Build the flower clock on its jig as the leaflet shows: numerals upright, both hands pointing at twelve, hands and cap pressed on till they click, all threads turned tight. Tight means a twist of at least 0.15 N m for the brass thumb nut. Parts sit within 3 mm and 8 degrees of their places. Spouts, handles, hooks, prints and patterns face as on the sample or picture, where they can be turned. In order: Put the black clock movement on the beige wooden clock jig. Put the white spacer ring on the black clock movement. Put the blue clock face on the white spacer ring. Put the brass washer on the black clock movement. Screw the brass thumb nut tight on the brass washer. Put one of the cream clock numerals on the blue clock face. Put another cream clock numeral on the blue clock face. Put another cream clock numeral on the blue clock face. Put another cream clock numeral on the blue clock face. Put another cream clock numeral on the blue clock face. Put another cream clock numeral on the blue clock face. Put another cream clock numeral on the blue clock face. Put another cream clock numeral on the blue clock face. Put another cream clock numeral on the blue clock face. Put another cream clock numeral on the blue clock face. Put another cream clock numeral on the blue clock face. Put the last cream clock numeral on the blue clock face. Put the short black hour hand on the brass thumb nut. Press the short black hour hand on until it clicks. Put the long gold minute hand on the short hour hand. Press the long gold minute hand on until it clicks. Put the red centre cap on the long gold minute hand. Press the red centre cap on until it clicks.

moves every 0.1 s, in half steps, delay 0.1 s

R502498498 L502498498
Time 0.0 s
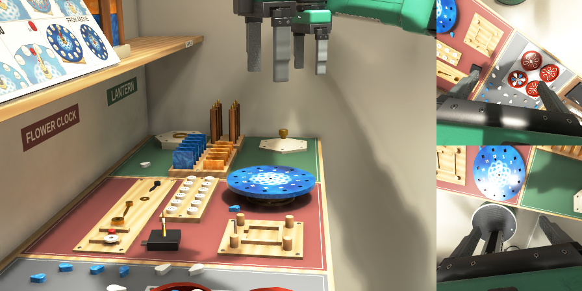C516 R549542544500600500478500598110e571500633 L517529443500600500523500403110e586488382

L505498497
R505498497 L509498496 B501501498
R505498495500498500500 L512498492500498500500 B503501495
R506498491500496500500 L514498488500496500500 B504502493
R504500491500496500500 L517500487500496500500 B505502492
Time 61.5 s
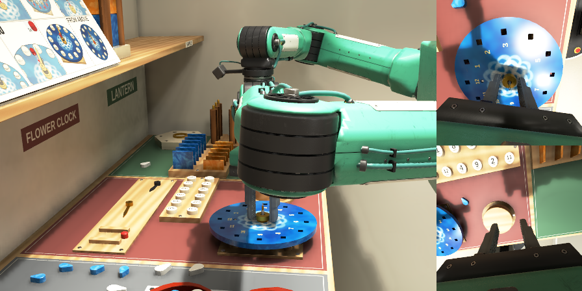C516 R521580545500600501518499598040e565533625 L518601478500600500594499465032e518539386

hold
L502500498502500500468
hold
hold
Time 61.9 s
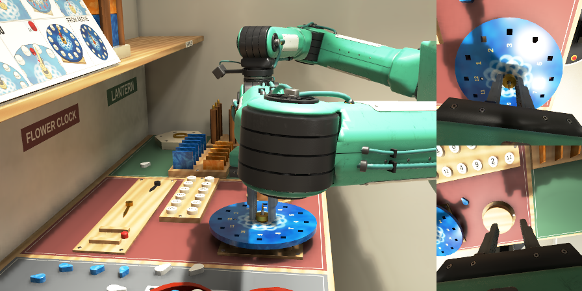C516 R521580545500600500518499598040e565533625 L518601478500600500595500469024e518540386

hold
L502498500500508502500
L502498500500546500500e499496506
L500500500500588500500
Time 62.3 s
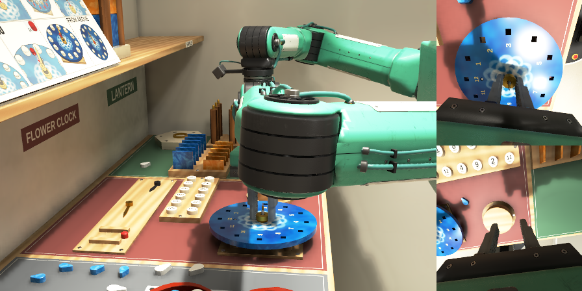C516 R521580545500600501518499598040e565533625 L518601478500600500593500463023e518540386

L500500500500608500500
L500500500500612500500
L502500500500612500500e498508500
L502500500500612500500
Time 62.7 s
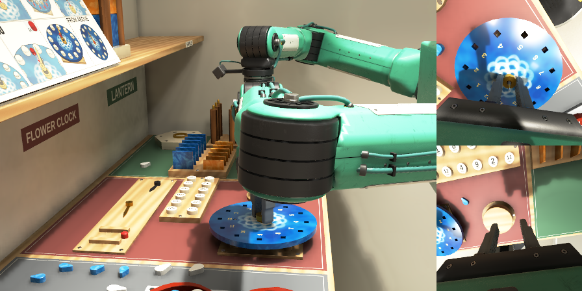C516 R521580545500600501518499598040e565533625 L518601478500600500539500408023e518541386

L502500498500612500500
L502500498500612500500e500504500
L502500498500612500500
L502500500500612500500
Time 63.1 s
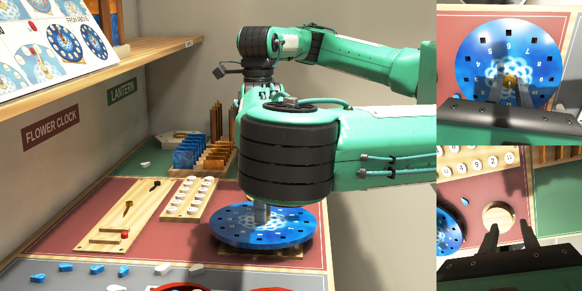C516 R521580545500600500518499598040e565533625 L518601479500600500458500409023e518542386

L500500498500612498500e499506504
L500500498500614498500
L502500498500614500500
L502500498500612500500
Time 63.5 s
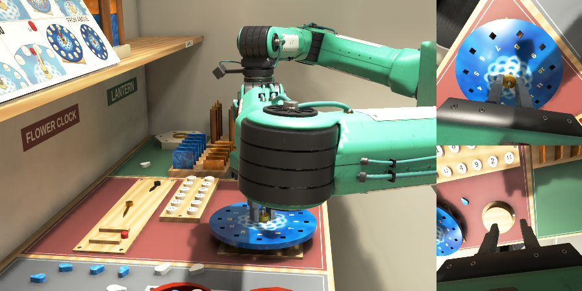C516 R521580545500600500518500598040e565533625 L518601479500600500404500471023e518543386

L500500498500612500500e499502504
L500500498500612500500
L500500498498610500500
L500500498498614500500
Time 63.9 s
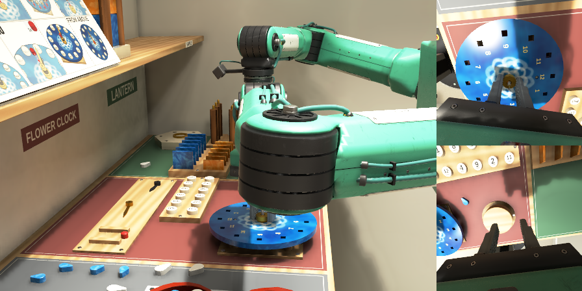C516 R521580545500600500518500598040e565533625 L518601479500600500414500551023e518544385

L500500498500612500500e500502502
L500500498500612500500
L500500498500612500500
L500500500500604500500
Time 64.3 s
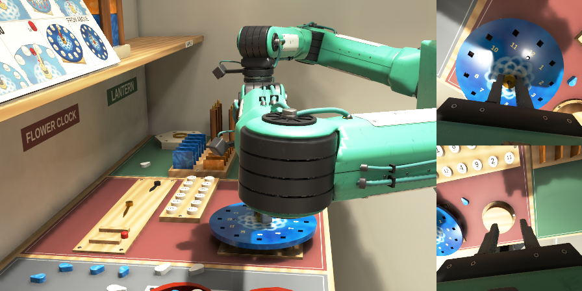C516 R521580545500600500518499598040e565533625 L518601478500600500480500598023e518545386

L500500500498566500500
L500500500498524500500
L500500500500504500500
hold
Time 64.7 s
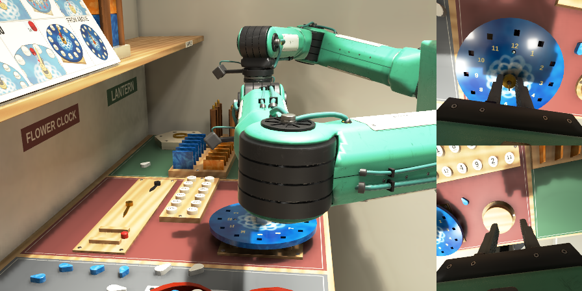C516 R521580545500600501518499598040e565533625 L518601478500600500519500598023e518546386

L500500498500502500500
L500500500500518500500e500494502
L500500500500534500500
L500500500500544500500
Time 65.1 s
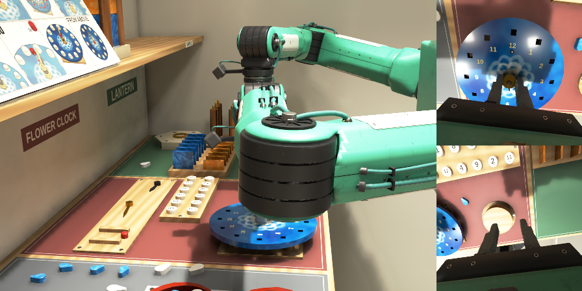C516 R521580545500600501518499598040e565533625 L518601478500600500529500596023e518546386

L500500500500544500500
L500500500500544500500
L500500500500542500500
L500500500500526500500
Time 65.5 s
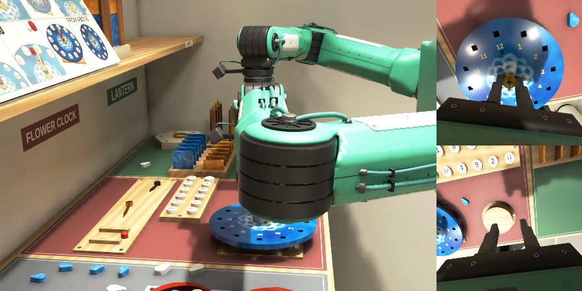C516 R521580545500600501518499598040e565533625 L518601478500600500558500581023e518546386

hold
hold
L500500500500512500500
L500500500500526500500
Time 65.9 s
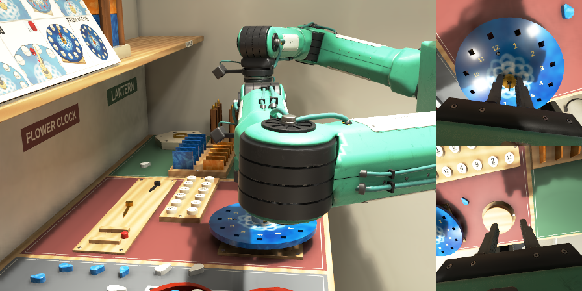C516 R521580545500600501518499598040e565533625 L518601478500600500565500576023e518546386

L500500500500530500500
L500500500500528500500
L500500500500518500500
hold
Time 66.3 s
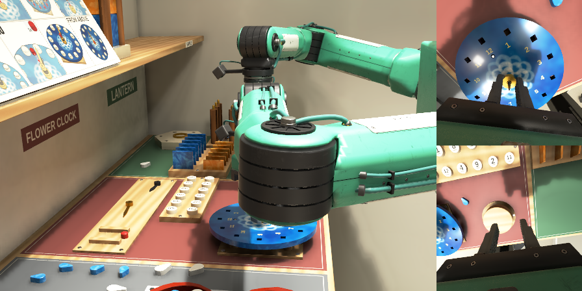C516 R521580545500600501518499598040e565533625 L518601478500600500579500561023e518547386

hold
L502498500
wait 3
R490506490500500500490 L500498500500500500513
R476516477 L500496498
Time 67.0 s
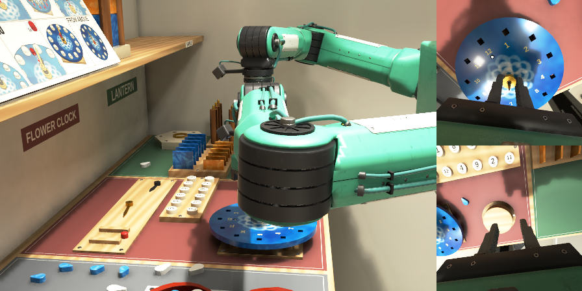C516 R521580544500600500518499598039e565533625 L518601478500600500580500560023e518547386

R456530461 L502478498
R442538453 L503460496
R435544445 L495450481500492500500
R431544443 L487450461500480500500
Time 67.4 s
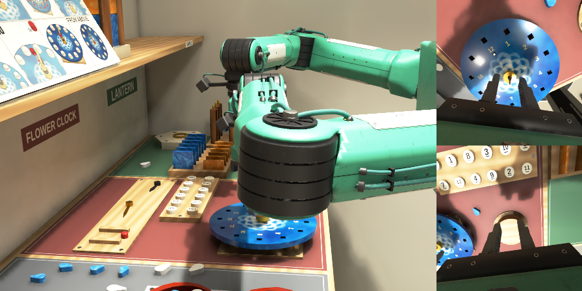C516 R510588536501600501518499598030e557536618 L518595478500600500580500561036e518545386

R431546443 L480462441500470500500
R433544443 L476476431500464502500
R433544443 L475484426500462500500e540496438
R434542447 L475484428500462500500e541494441
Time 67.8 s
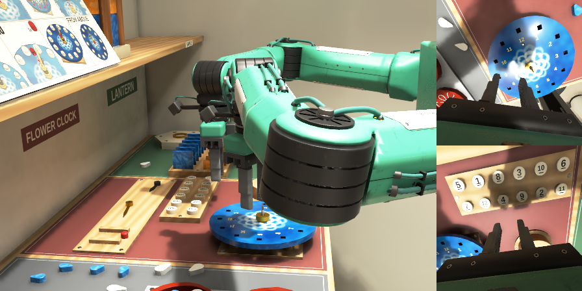C516 R495598524501600501518499598030e546541604 L513588465500600500563500577036e524542375

R448534460 L473484428500462500500e543494445
R466522473 L473484428500462500500
R484512487 L474484430500462502500
R496508497 L476484431498462502500
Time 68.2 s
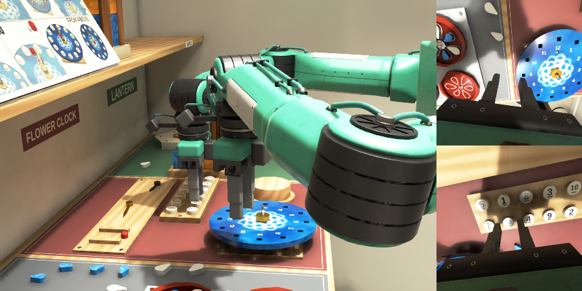C516 R485604516501600501518499598030e539545592 L507585449500600501539499592036e534541362

L474484430498462500500
L474484430500462500500
L475482428500462500500
L474482430498462500500
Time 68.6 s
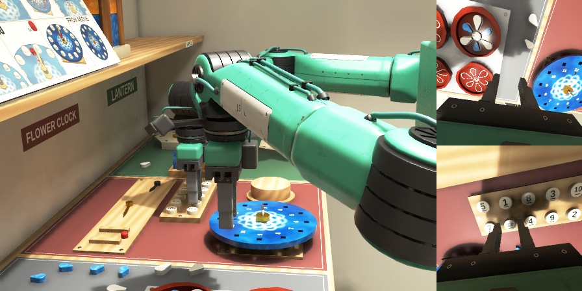C516 R485605516500600501518499598030e538546591 L501582433500600501511499599036e543542353

L477486439498466502500
L484490454498476502500e521496484
L492492476500486500500
L499496494500496500500
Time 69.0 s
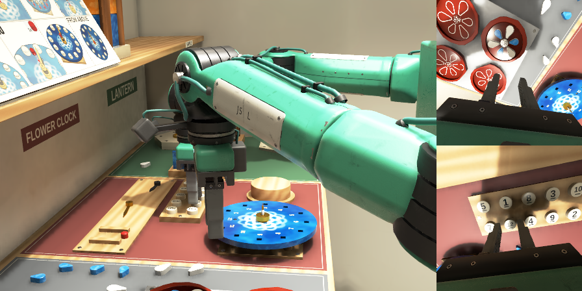C516 R485605516500600501518499598030e539546591 L496580421500600500489500599036e550542347

hold
hold
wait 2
R504498503 L503496505
hold
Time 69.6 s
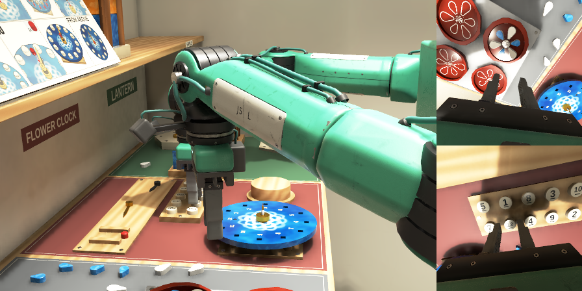C516 R485605516500600501518499598030e539546591 L496580421500600500488500599036e550542347

L501498504
L502498502
R502498502
hold
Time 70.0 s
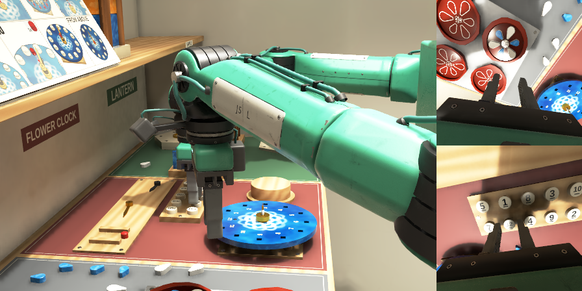C516 R485605516500600501518499598030e539546592 L496580421500600500489500599036e550542347

R504504503
R504516503
R504520501
R502510500
hold
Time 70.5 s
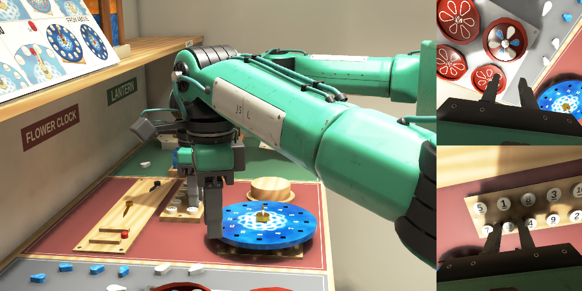C516 R485608516500600501518499598030e539547592 L496580421500600500489500599036e550542347

R502498500500500500470
hold
hold
hold
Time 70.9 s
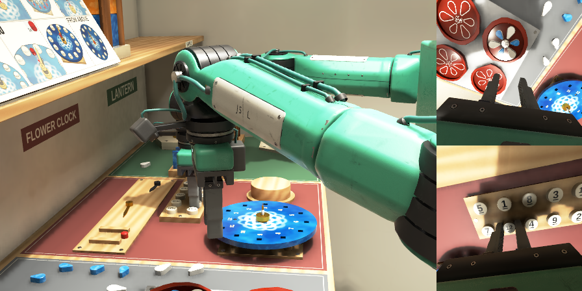C516 R485609516500600501518499598021e539547592 L496580421500600500489500599036e550542347

R502494502
R502476502
R504458499
R511464482
R518478459
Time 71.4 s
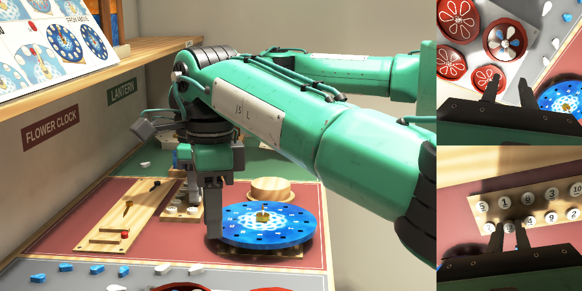C516 R485604516500600501518499598021e539545592 L496580421500600500489500599036e550542347

R529484430e481486450
R537480407
R544482396
R541486400
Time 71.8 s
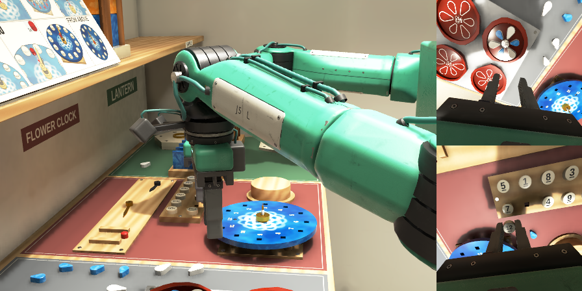C516 R490600502500600501518499598021e535542583 L496580421500600500489500599036e550542347

R535492419
R524496445
R513500474
R505504493
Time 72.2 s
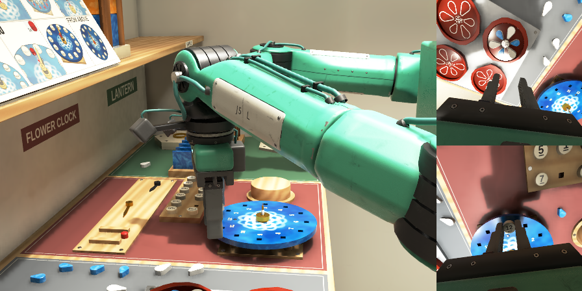C516 R497598484500600501518499598021e532541570 L496580421500600500489500599036e550542347

R502504500
hold
hold
hold
R502502502
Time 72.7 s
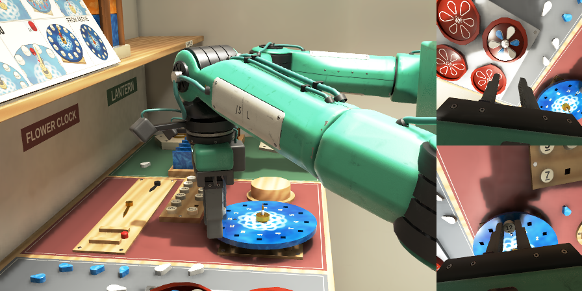C516 R498599483500600501518499598021e532542569 L496580421500600500489500599036e550542347

R502506502
R502506500
R502506500
R502508502
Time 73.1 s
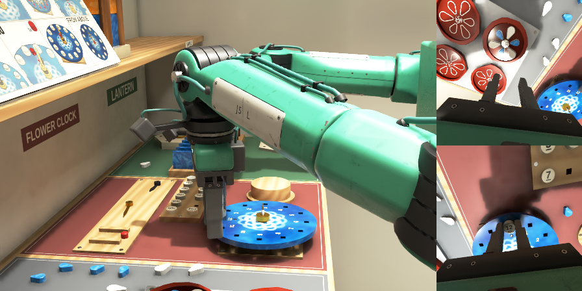C516 R497600483500600501518499598021e532542569 L496580421500600500489500599036e550542347

R502510502
R502510502
R502510502
R502510502
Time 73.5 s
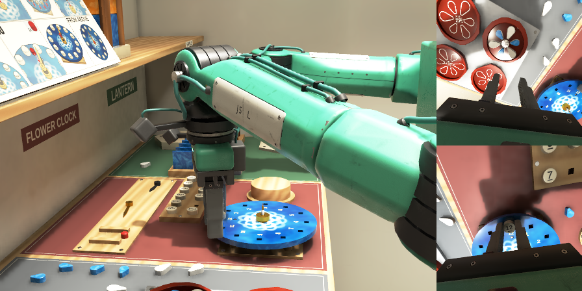C516 R497601483500600501518499598021e532543569 L496580421500600500489500599036e550542347

hold
hold
R502502502
R502498502500500500510
R502498502500500500509
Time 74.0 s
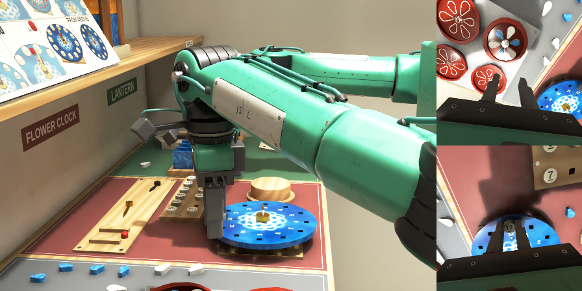C516 R497602483500600501518499598021e532543569 L496580421500600500489500599036e550542347

hold
hold
R504494503
R503484507
R501474518
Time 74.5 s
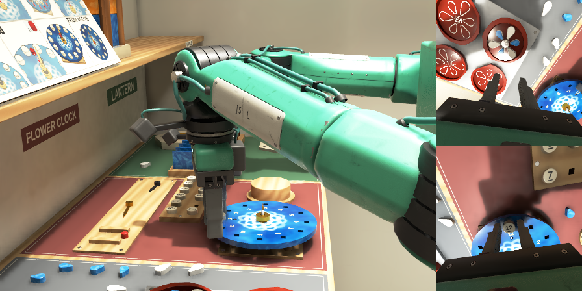C516 R497602483500600501518499598030e532543569 L496580421500600500489500599036e550542347

R496480552
R495494584
R493504602
R495508605
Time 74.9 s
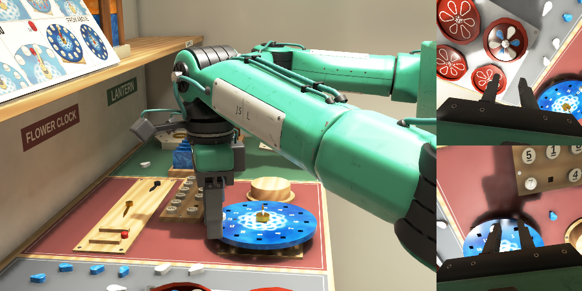C516 R497599493500600501518499598030e534541578 L496580421500600500489500599036e550542347

R495508605
R493508604
R493508604e539502576
R495508605
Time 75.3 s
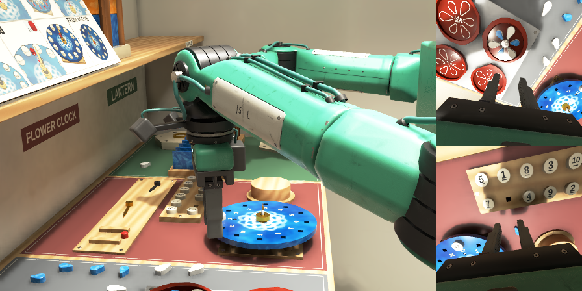C516 R495601516500600501518499598030e541543596 L496580421500600500489500599036e550542347

R493508604
R493508604
R494508601
R494508597
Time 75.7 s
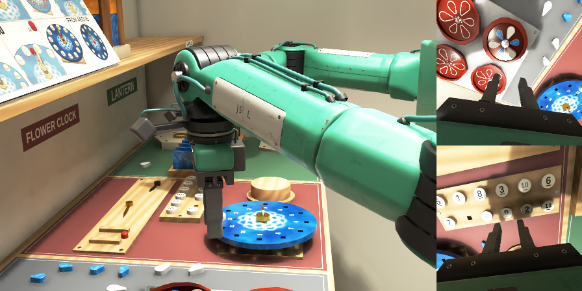C516 R493603538500600501517499598030e550544611 L496580421500600500489500599036e550542347

R496506579
R498504555
R499504526
R501506508
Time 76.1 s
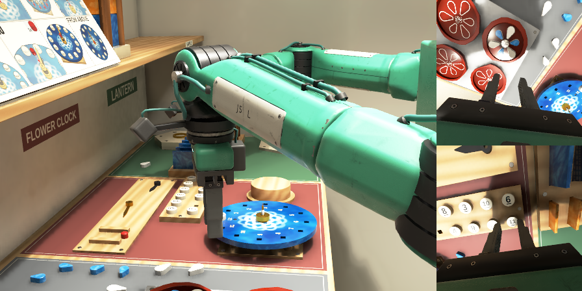C516 R492604555501600501517499598030e558546620 L496580421500600500489500599036e550542347

hold
hold
R502498500500500502500
hold
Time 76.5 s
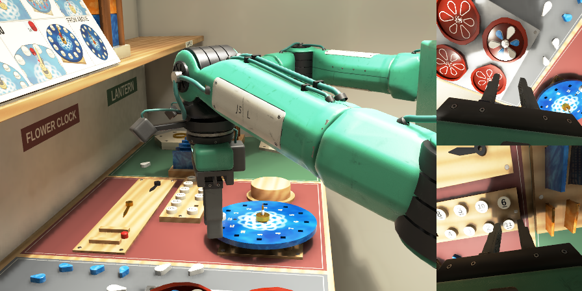C516 R492605556501600501518499598030e558546621 L496580421500600500489500599036e550542347

R502498500
R502500500
R502510498
R502520498
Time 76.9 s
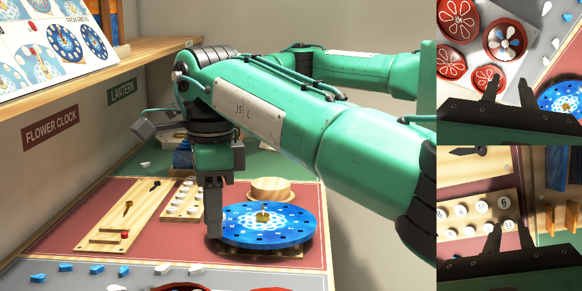C516 R492606556500600501518499598030e558546621 L496580421500600500489500599036e550542347

hold
R502504500
hold
R502500500500500500470
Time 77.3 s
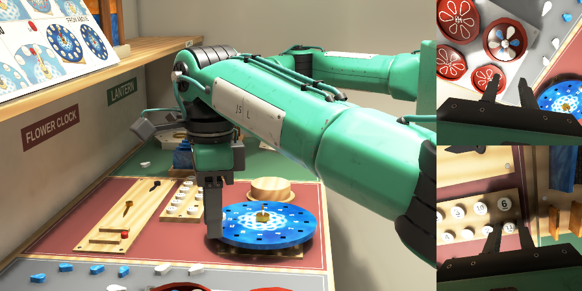C516 R492608556500600501518499598030e558548621 L496580421500600500489500599036e550542347

hold
R502498502
hold
R502486502
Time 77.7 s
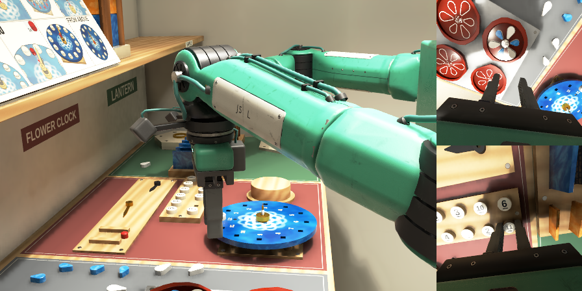C516 R492608556500600501518499598021e558548621 L496580421500600500489500599036e550542347

R502466500e497480495
R504460489
R506474469
R507488440
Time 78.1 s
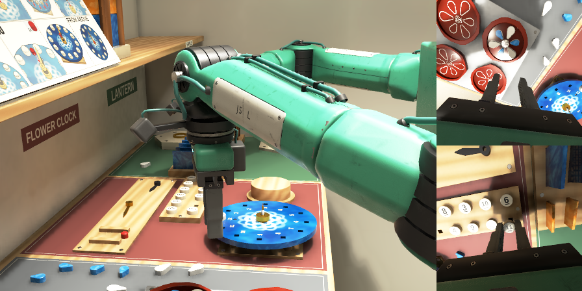C516 R492603554500600501518499598021e558544620 L496580421500600500489500599036e550542347

R510490412
R511488394
R510488388
R511488386
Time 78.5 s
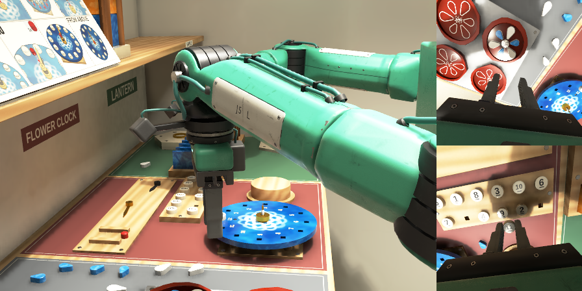C516 R494601535500600501518499598021e550543611 L496580421500600500489500599036e550542347

R512488390e454488420
R512488390
R512488390
R512488388
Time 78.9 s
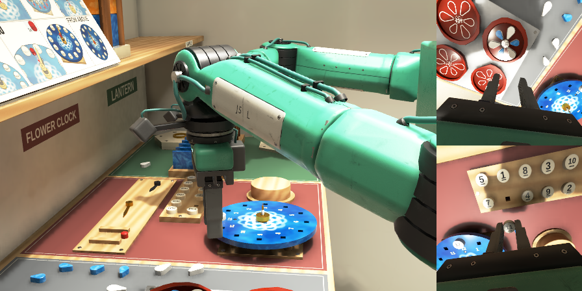C516 R495598510500600501518499598021e540541594 L496580421500600500489500599036e550542347

R512488388
R512492390
R512496392
R511500404
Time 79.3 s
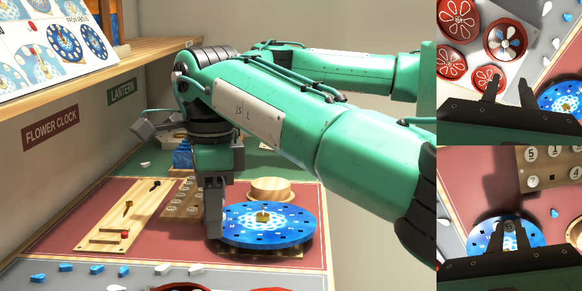C516 R497597486500600501518499598021e533540574 L496580421500600500489500599036e550542347

R509506430
R505508460
R503508484
R502506498
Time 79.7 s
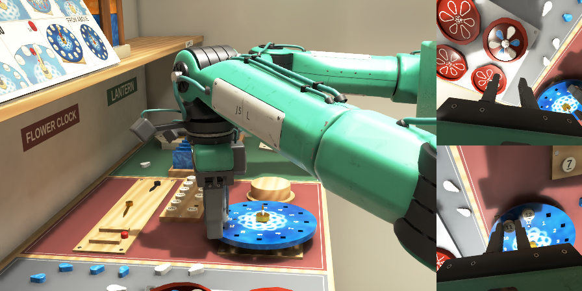C516 R498598472500600501518499598021e531541560 L496580421500600500489500599036e550542347

hold
hold
hold
R502500502
R502506502
